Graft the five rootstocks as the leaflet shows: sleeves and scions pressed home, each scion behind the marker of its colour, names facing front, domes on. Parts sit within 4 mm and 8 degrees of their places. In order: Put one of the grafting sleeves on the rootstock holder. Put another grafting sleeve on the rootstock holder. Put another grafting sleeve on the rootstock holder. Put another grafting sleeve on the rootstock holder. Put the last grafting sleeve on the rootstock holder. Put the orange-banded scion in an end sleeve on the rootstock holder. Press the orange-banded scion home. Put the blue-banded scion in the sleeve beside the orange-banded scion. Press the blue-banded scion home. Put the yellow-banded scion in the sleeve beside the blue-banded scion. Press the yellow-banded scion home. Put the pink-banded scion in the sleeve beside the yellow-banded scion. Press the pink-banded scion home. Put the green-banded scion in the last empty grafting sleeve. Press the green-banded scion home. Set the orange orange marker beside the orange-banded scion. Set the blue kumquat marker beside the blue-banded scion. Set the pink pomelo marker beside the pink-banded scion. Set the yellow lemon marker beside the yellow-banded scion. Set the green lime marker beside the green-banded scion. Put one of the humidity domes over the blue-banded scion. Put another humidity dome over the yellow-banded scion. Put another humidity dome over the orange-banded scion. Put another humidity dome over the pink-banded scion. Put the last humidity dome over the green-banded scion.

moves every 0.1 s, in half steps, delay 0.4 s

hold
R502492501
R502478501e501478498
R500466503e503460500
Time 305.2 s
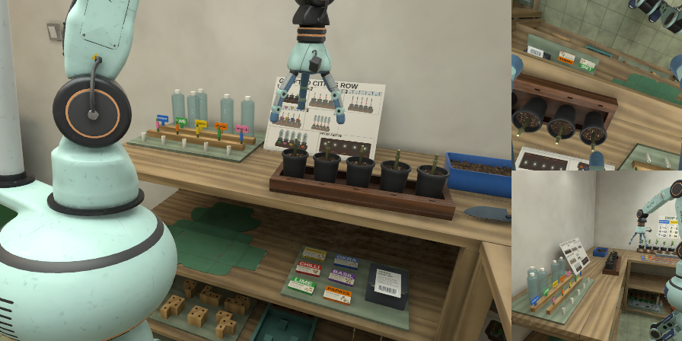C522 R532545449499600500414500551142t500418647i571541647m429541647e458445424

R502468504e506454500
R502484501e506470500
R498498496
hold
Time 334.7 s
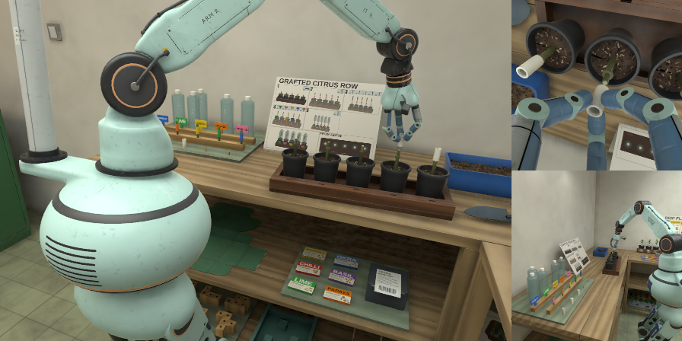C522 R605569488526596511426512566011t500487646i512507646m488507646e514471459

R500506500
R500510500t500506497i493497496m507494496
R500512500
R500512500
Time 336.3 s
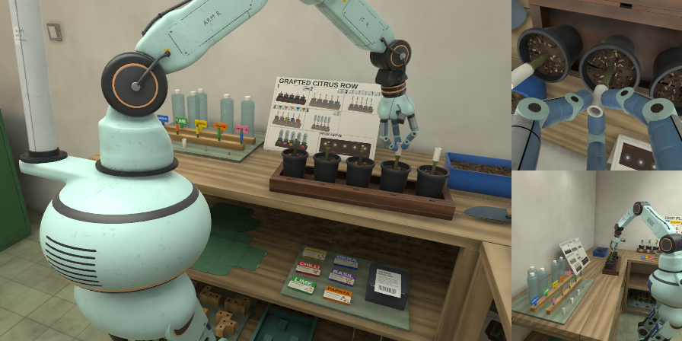C522 R605576488529596508426517565010t500487646i511506646m488506646e516473461

R503526503
R503524503
R504516501
R504506501
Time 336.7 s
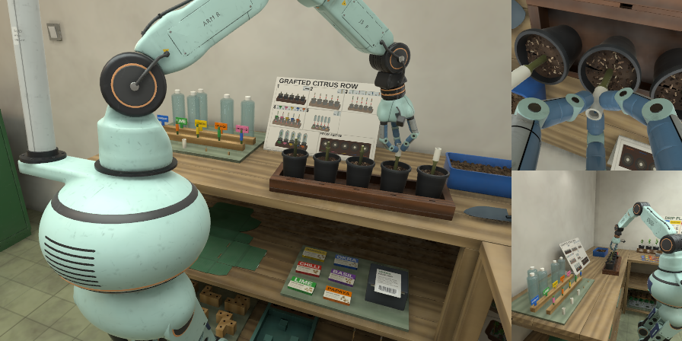C522 R605577488529595508426517565008t500488645i510506644m488505646e516473461

R502500501
R502498501
R502496501
hold
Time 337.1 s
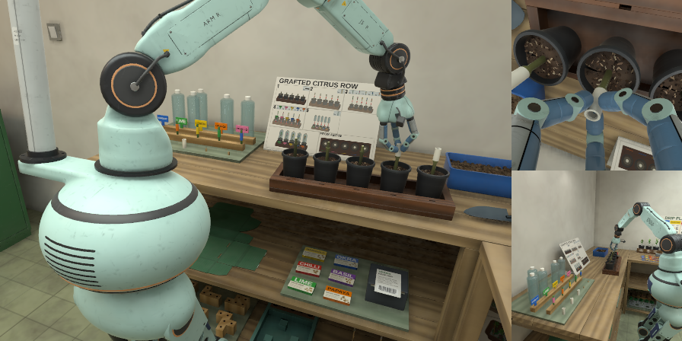C522 R605577488528596508426517565008t500488645i510505644m488505646e516473461

R500498500
hold
Rt500515492i482490488m521488486
Rt500505497i493496496m508496496
Rt500499500i501501500m499500500
Rt500497500i503502500m498502500
Rt500496500i504502500m497502500
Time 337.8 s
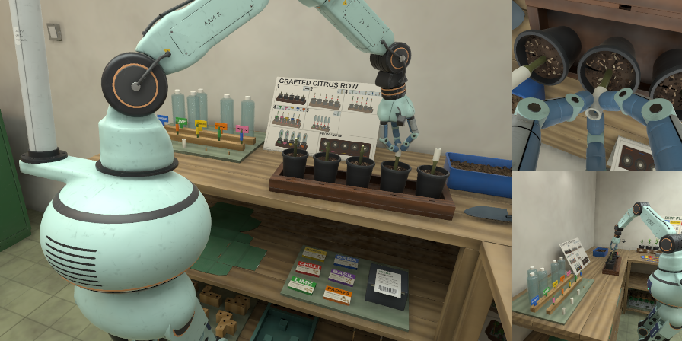C522 R605577488528596508426516565009t500488645i510505644m488506646e516473461

hold
hold
Rt500499500i502502501m498502500
R500498500t500496501i505503502m496503500
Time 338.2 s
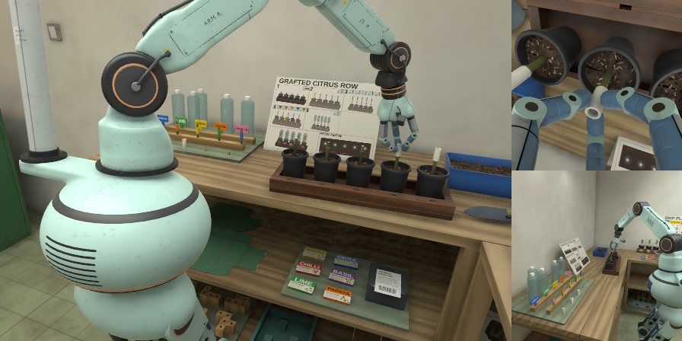C522 R605576488528596508426517565015t500484646i513507644m486507647e516473461

R497486500t500495501i505503502
R494470500m497502500
R481456507500498500500i502502501
R464450514
R442450524500496500500i501501500m500501500
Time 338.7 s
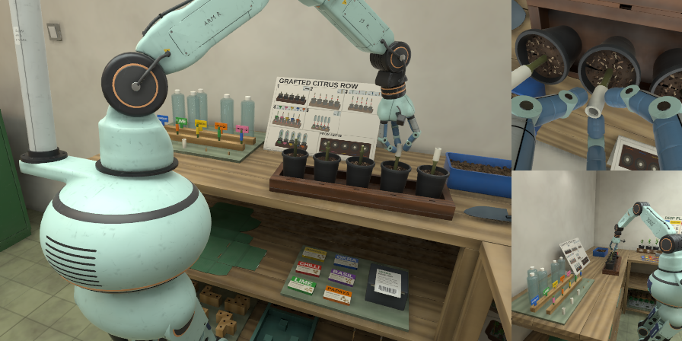C522 R605575488528596508426517565025t500479647i517510646m482510647e515472460

R423454534500494500500
R411462542500494503500
R407474547500492503500
R406486548500492503500
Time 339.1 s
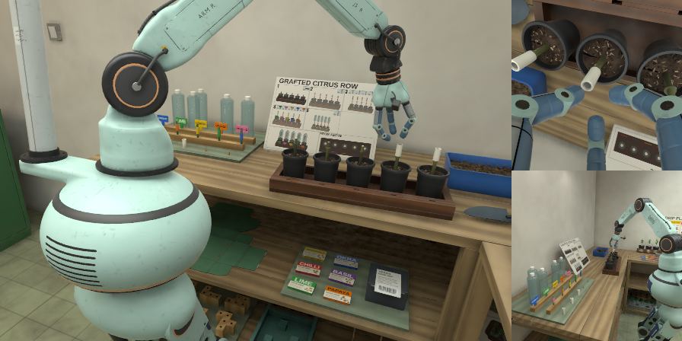C522 R597565491529595508425517564029t500477647i519511647m480511647e507463460

R406494548500492503500
R404502550502492501500
R404508550500490500500
R404512550500490500500
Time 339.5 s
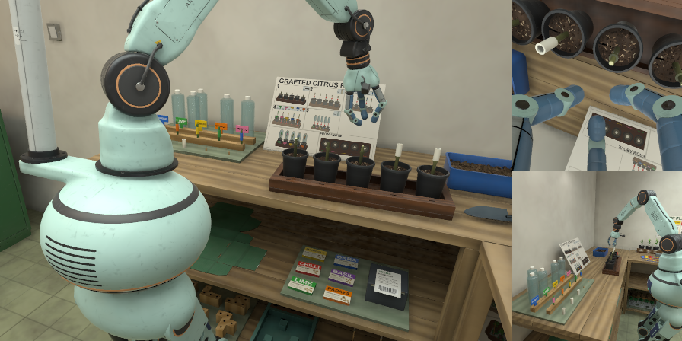C522 R577559500528596510421517560029t500477647i520512647m480511647e493453462

R404516550502490501500
R406518548500490503500
R406520548500490503500
R406518548502490501500
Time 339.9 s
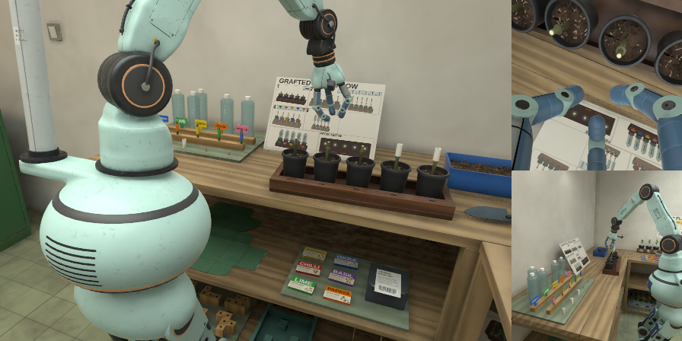C522 R556560511528595512418517554029t500477647i520512647m480511647e482448464

R404518547502488501500
R404518547502488501500
R406516548502488501500
R403514548502488501500
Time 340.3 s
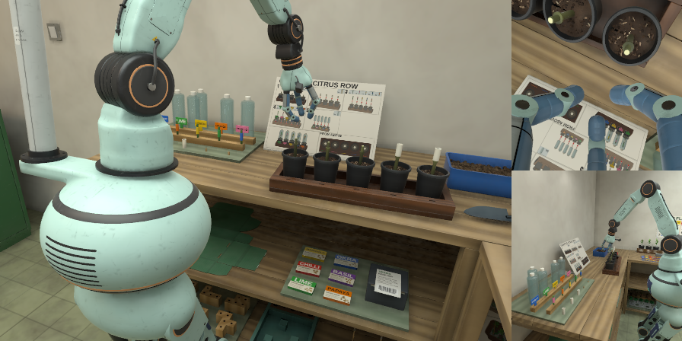C522 R535564521526595514414516548029t500477647i520512647m480511647e474445467

R403514545502490501500
R401512547503490500500
R403512545502488501500
R401510547502488501500
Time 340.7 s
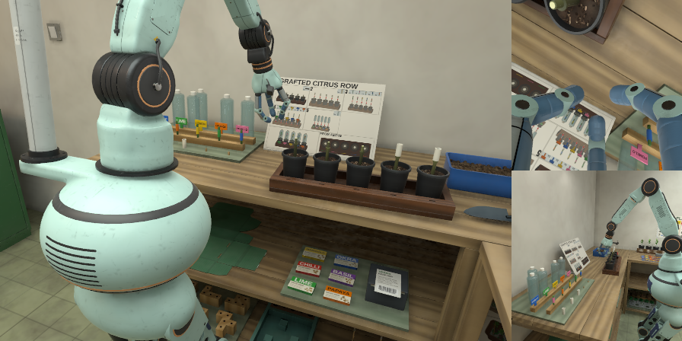C522 R514568531525595517410516540029t500477647i520512647m480511647e467445470

R401510547502490501500
R404512547502490501500
R406516548503490500500
R403520548503490500500
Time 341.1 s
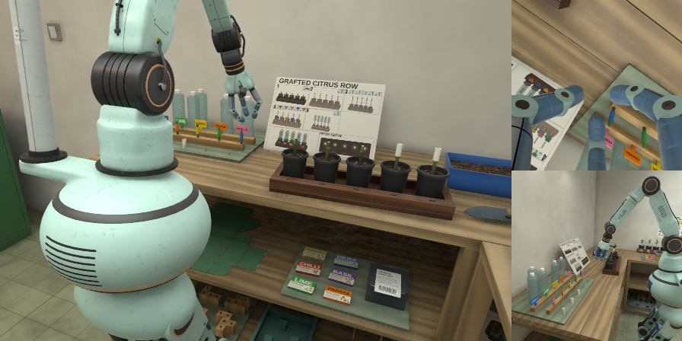C522 R492570541524595520407516533029t500477647i520512647m480511647e460445474

R406520548502490501500
R409526548502490501500
R412532550502490501500
R413538552502492501500
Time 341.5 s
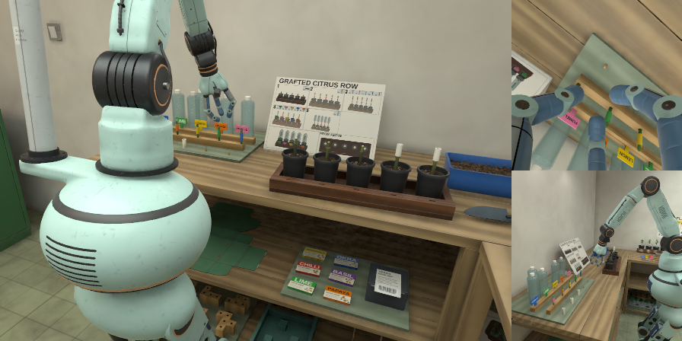C522 R471573551523594523405517527029t500477647i520512647m480511647e452448481

R419544551503492500500
R426548549503492500500
R434552549
R452552540502496501500
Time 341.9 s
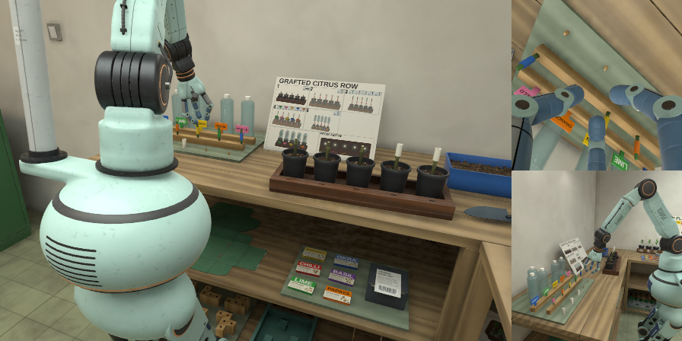C522 R452580562522594525404517520029t500477647i520512647m480511647e444455491

R468548531502496501500
R485538521503496500500
R494528513
R500516506
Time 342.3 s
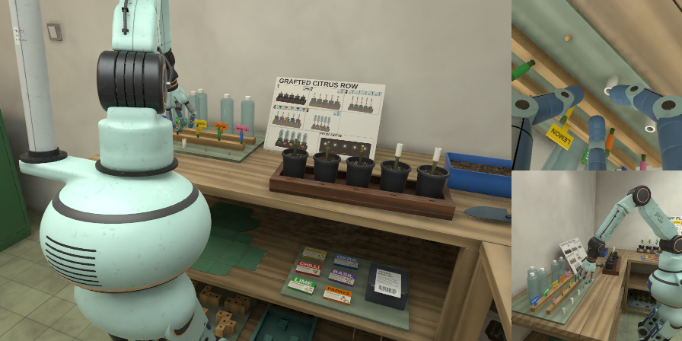C522 R437591572521594526403517517029t500477647i520512647m480511647e437465501

R502504501
hold
hold
R503510505t500503499i497498499m503498499
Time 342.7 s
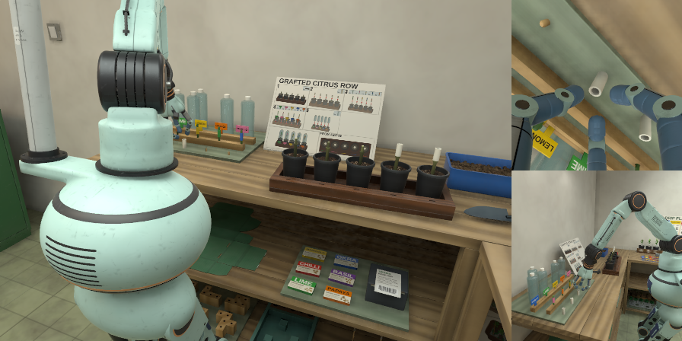C522 R435597575521594527403517515029t500477647i520512647m480511647e435471506

R506522511t500506498i493496497m507496497
R509528511t500502499i498499499m502499499
R506528508t500504498i495497498m505497498
R502524504t500498501i502501502m497501502
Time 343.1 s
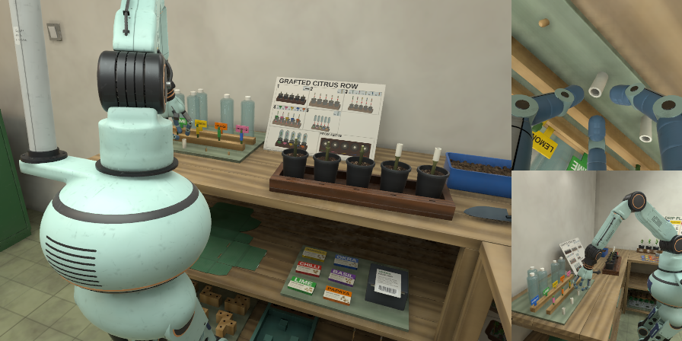C522 R435598576521594528403517515029t500478647i519511646m481511646e435471506

R500516503i502501502
R500508500m497502502
hold
hold
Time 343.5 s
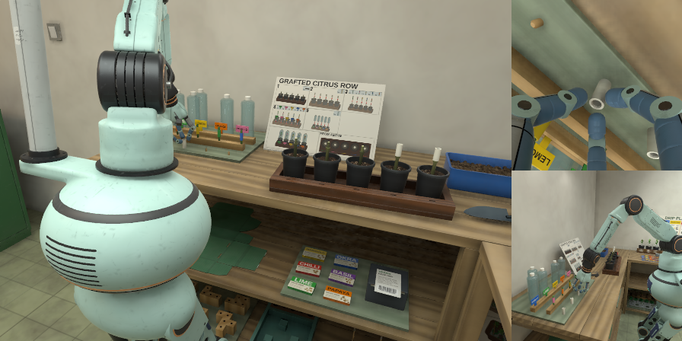C522 R437604578521594527403517515019t500482645i515509645m485509645e435476509

R500500500t500504500i496497500m504498500
Rm504497500
Rt500505500i495497500m505497500
Rt500505500i495497500m505497500
Rt500504500i495498500m505497500
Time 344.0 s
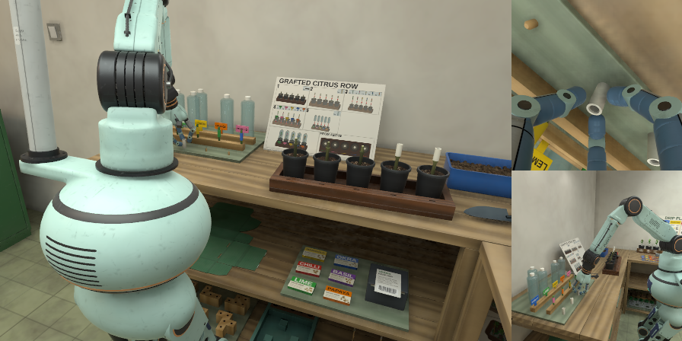C522 R437605578521594528403517515024t500480646i517510647m483510647e435477510

Rt500501500i499499499m501499499
Rt500503498i495497497m505497497
Rt500507496i491495494m509495494
hold
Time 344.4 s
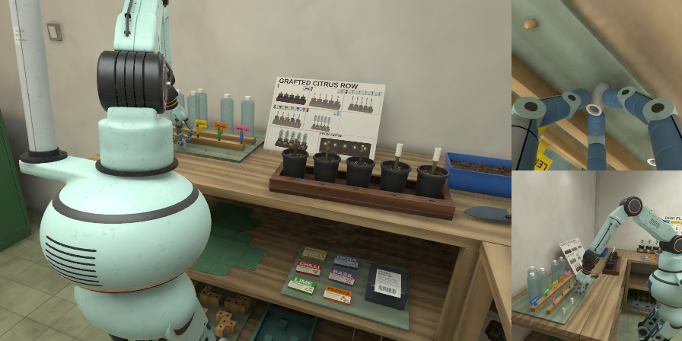C522 R437605578521594528403517515014t500485647i513507647m487507647e435477510

R500494500t500506497
R500486500
R500476500i493495496m507496496
R500472500
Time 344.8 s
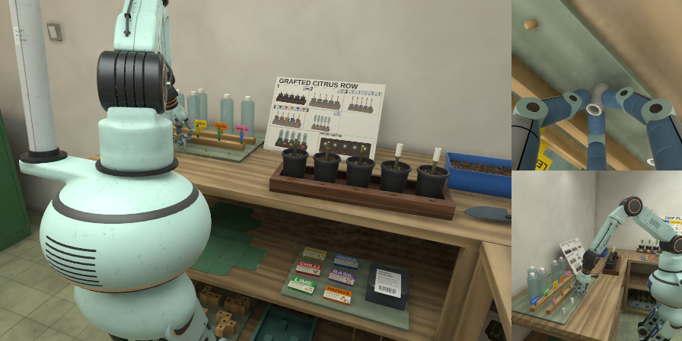C522 R437605578521594528403517515011t500486646i511507646m488507646e435477510

R500472500
R500476500
R500484500
hold
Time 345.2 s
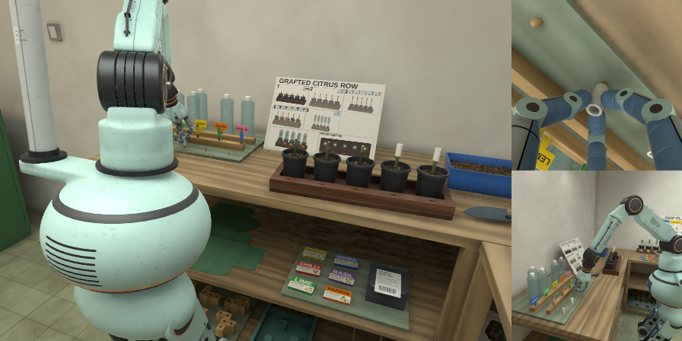C522 R437601578521594528403517515011t500486646i511507646m489507646e436474508

hold
hold
R504486498
R510470495
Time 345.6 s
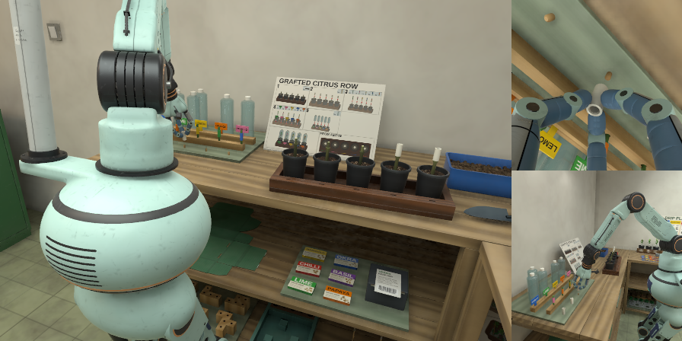C522 R437597578521594528403517515011t500486646i511507646m489507646e436471506

R522456487499502502500
R538446477499504502500
R557440467499506502500
R572442459497506500500
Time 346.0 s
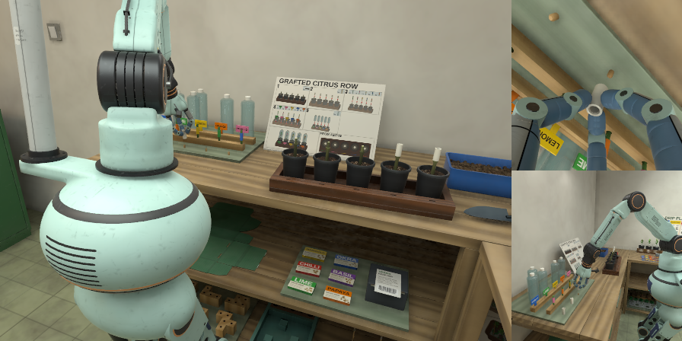C522 R438594577521594528403517515011t500486646i511507646m489507646e437469505

R580448456497506500500
R583454453499508502500
R583460453499508502500
R587462451497508500500
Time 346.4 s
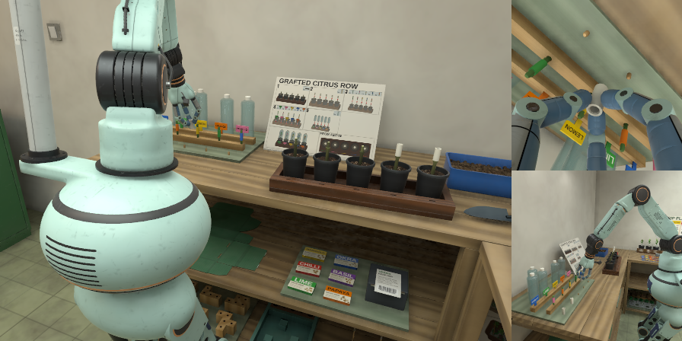C522 R449581571521594526403516518011t500486646i511507646m489507646e443459496

R588468450497508500500
R590474448497510500500
R591478447497510500500
R590480448497510500500
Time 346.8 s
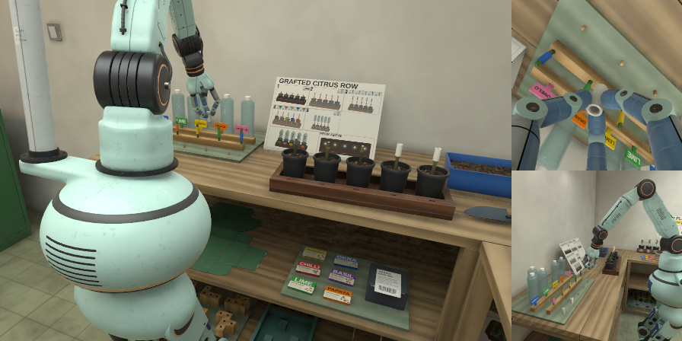C522 R468572560521595524404515524011t500486646i511507646m489507646e451451485

R593482448499510502500
R593484448499510502500i493494496m507496497
R593484448498510499500
R590484448498510499500
